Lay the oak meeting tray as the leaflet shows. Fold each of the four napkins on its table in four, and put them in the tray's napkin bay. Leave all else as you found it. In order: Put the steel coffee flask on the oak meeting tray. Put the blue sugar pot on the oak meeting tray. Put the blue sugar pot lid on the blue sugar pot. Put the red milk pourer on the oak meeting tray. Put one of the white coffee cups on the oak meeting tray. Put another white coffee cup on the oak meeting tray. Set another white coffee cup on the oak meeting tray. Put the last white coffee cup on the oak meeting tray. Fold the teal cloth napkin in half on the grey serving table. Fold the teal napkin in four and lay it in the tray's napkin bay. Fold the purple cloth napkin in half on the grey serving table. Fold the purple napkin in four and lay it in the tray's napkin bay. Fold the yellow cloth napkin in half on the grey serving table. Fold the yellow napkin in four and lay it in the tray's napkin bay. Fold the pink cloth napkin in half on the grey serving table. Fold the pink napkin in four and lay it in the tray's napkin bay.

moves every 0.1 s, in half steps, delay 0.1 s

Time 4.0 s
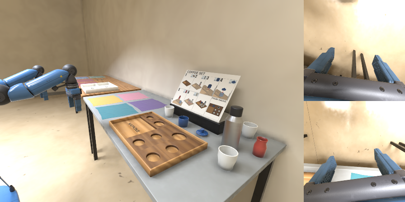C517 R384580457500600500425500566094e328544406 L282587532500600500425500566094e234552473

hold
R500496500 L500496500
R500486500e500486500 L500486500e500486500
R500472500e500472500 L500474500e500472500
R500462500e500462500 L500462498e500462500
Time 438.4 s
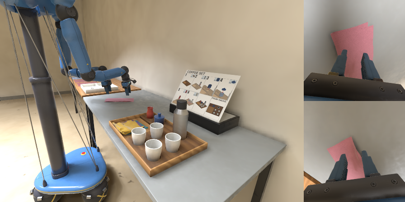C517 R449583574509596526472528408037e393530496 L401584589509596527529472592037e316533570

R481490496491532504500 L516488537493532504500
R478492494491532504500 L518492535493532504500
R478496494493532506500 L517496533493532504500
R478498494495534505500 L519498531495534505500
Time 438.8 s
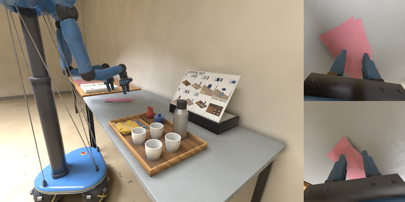C517 R444581573512598517449520416040e392530497 L404582597512598517551479583040e321533570

R477500497495534505500 L520500526497534505500
R477500497495532505500 L522500524495532505500
R476500501495532505500 L522498524495532505500
R474500502495532505500 L523498524497534505500
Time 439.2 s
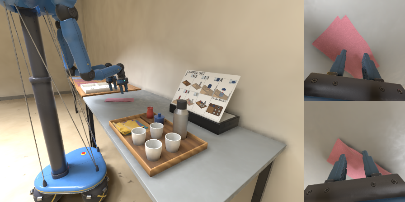C517 R439581572511599510429515432040e391530498 L409582603512599510571485568040e328533572

R474500503495532505500 L523500520497534505500
R477500505495532507500 L522500518497532507500
R475500509495534507500 L522498516497532507500
R475500509495534507500 L522498516497532507500
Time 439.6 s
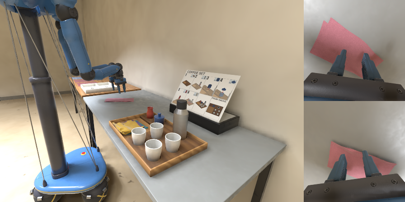C517 R434581573509600504413509451040e391530501 L414582608509599505587490548040e336532576

R475500509497532507500 L521498514497532507500
R476500511499532506500 L521498512497532507500
R478500513499532506500 L521500510497532507500
R480500512497528507500 L518500506499530506500
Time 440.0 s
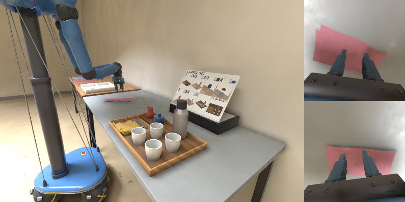C517 R429581576504600500403504475040e392529504 L419582611505600501597495525040e344530580

R484498512499522506500 L513498505501522506500
R488498509501516504500 L509498504501516504500
R495500503500508502500
R498500500
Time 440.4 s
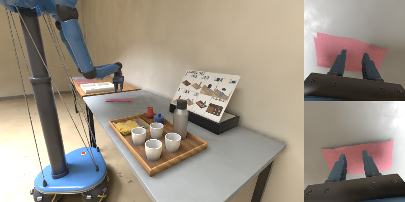C517 R425581578501600499401500490040e392528506 L422582612501600501600499509040e348529581

R500498500500500500500
hold
R500502500 L502502498
R498510500 L501510496
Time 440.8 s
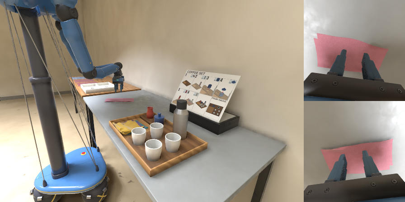C517 R425581578500600499400500490040e392528506 L422582612501600501600499509040e347529581

R498520500500502500500 L500518492500502500500
R497534503 L501532485
R497546505500502500500 L502544481500502500500
R497552505500504500500 L504552479500504500500
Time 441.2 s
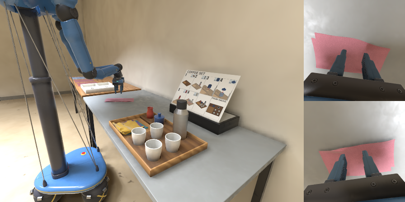C517 R425587578500600499400500491040e392528506 L422587609501600501600499508040e347529580

R495554505 L504552479
R497544503 L503544483500502500500
R498532502500502500500 L500534490
R498526502 L501526496
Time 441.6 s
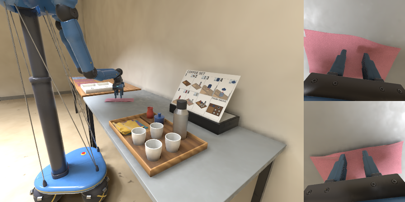C517 R424597579500600499400500493040e392528507 L423597606500600500600500506040e347529579

R498524500 L500524498
R500524498 L500524498
R500524500 L500524498
R500522500 L502520500
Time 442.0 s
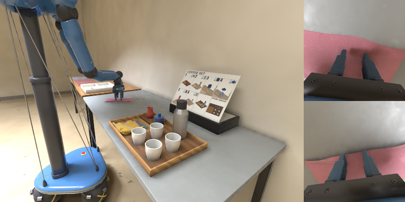C517 R424604579500600499400500494040e393527509 L423604605500600500600499506040e348529579

R500518500 L500518500
R500510500 L500510500
hold
hold
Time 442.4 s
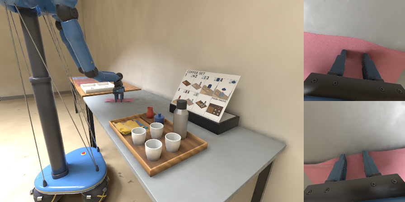C517 R424607579500600499400500494040e393527509 L423607605501600501600499506040e349528580

hold
R500502498500500500492 L500502500500502500492
hold
L500504500
R500502500
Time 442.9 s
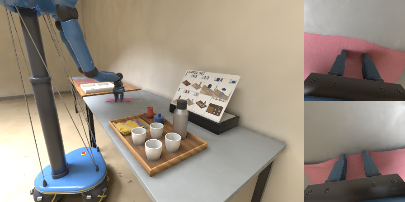C517 R424607579500600499400500494036e393527509 L423607605501600501600499505032e349528580

hold
hold
R500502500500500500492 L500504500500500498492
hold
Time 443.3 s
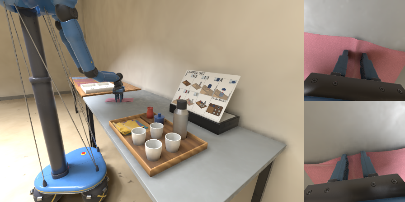C517 R424607579500600499400500494024e393527509 L423607605501600501600499505024e349528580

hold
hold
R502502500500500500493 L500504500500500500493
hold
hold
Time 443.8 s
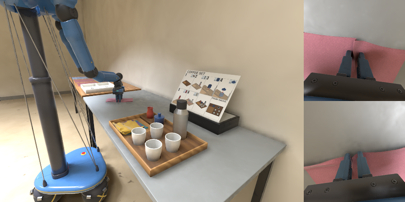C517 R424607579500600500400500494017e393527509 L423607605501600501600499505017e349528580

hold
R500504500500500500495 L500504500498500500495
hold
hold
R500504498498500500496 L500504502500500500496
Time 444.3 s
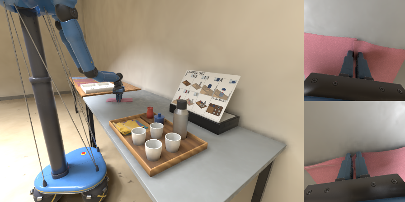C517 R424607579500600500400500494013e393527509 L423607605501600500600499506012e349528580

hold
R502504500500500500497 L500504500500500500497
hold
R500504498500500500505 L498504500500500500506
